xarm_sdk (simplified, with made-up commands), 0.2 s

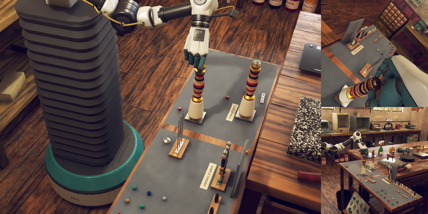R 599 -264 1090, 0 0 -100, 12 -99 0, 15, tips 17 26 107, 18 67 108, 7 45 63, -10 42 56, -22 41 51. Base. Camera 778 -1330 1895, -21 71 -67, 96 29 1
arm.set_servo_cartesian([599.0, -263.7, 1090.3, 179.8, -0.2, 7.0])
arm.set_gripper_position(137)
arm.move_thumb(17.0, 25.6, 106.8)
arm.move_index(17.5, 67.2, 108.3)
arm.move_middle(6.7, 44.8, 63.0)
arm.move_ring(-9.7, 41.5, 56.4)
arm.move_little(-22.1, 41.1, 51.2)
base.move(0.0, 0.0, 0.0)

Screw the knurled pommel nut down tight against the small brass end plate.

arm.set_servo_cartesian([598.6, -264.5, 1089.7, 180.0, -0.2, 31.2])
arm.set_gripper_position(189)
arm.move_thumb(16.1, 22.0, 106.7)
arm.move_index(16.6, 70.1, 108.2)
arm.move_middle(6.7, 44.6, 63.4)
arm.move_ring(-9.8, 41.2, 56.9)
arm.move_little(-21.3, 41.0, 51.2)
base.move(-0.1, 0.0, 0.0)
